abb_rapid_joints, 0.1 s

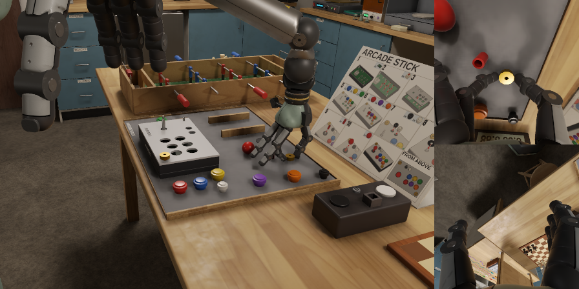R joints -39 139 48 111 -73 32 61, 493 -265 417, 0 0 -100, 0 100 0, 126, tips 0 -75 145, 23 74 147, 0 74 147, -23 74 147. L joints 72 29 -105 32 -63 10 -44, 633 415 30, 0 0 -100, 78 62 1, 23, tips 0 21 145, 23 -99 132, 0 -20 146, -23 -99 132. Torso joints 853. Base. Camera 655 -545 507, -20 88 -44, 97 23 2
T_ROB_R: MoveAbsJ [-39.0,138.8,48.4,111.3,-73.2,32.0,61.1], vmax, fine, tool0;
T_ROB_R: g_MoveTo 126.1;
T_ROB_R: Set_thumb [0.0,-75.3,145.1];
T_ROB_R: Set_index [23.0,73.6,146.7];
T_ROB_R: Set_middle [0.0,73.6,146.7];
T_ROB_R: Set_ring [-23.0,73.6,146.7];
T_ROB_L: MoveAbsJ [71.6,29.1,-104.7,31.8,-63.0,10.4,-44.0], vmax, fine, tool0;
T_ROB_L: g_MoveTo 23.2;
T_ROB_L: Set_thumb [0.0,20.9,144.8];
T_ROB_L: Set_index [23.0,-99.2,132.2];
T_ROB_L: Set_middle [0.0,-20.0,146.1];
T_ROB_L: Set_ring [-23.0,-99.2,132.2];
Set_torso [852.9];
Set_base [0.0,0.0,0.0];

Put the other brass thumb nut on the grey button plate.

T_ROB_R: MoveAbsJ [-39.0,138.7,48.5,111.4,-73.2,32.0,61.2], vmax, fine, tool0;
T_ROB_L: MoveAbsJ [73.1,31.9,-103.3,37.0,-64.5,8.1,-42.8], vmax, fine, tool0;
T_ROB_L: g_MoveTo 21.2;
T_ROB_L: Set_thumb [0.0,21.0,144.3];
T_ROB_L: Set_index [23.0,-102.7,128.9];
T_ROB_L: Set_middle [0.0,-16.6,145.6];
T_ROB_L: Set_ring [-23.0,-102.6,129.1];
Set_base [0.1,-0.1,0.0];
